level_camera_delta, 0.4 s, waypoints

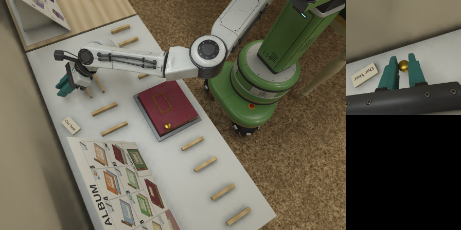R -351 702 419, -73 62 -29, -37 0 93, 21. Base. Camera 773, 6 90 43, 100 -6 0

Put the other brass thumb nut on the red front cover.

R653491476501495500489 B500500500
